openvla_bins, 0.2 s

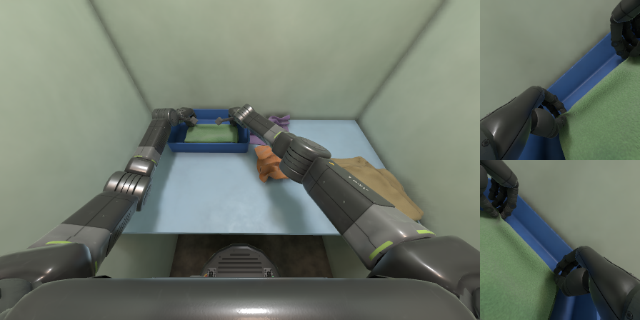R -35 -184 826, -7 38 92, -27 -90 35, 0, tips 17 46 121, 22 60 126, 4 55 124, -12 51 122, -27 53 110. L -244 -184 827, 4 37 93, -17 92 -36, 0, tips 17 -43 122, 23 -58 125, 4 -58 125, -13 -52 122, -27 -54 109. Base. Head 0 52. Camera 592, 0 -59 -81

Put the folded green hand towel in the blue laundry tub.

128 127 128 128 128 128 0 127 123 132 128 130 130 128 129 129 128 128 128 128 128 128 128 128 128 128 128 128 0 127 132 131 128 126 129 128 127 129 128 128 128 128 128 128 128 128 128 128 128
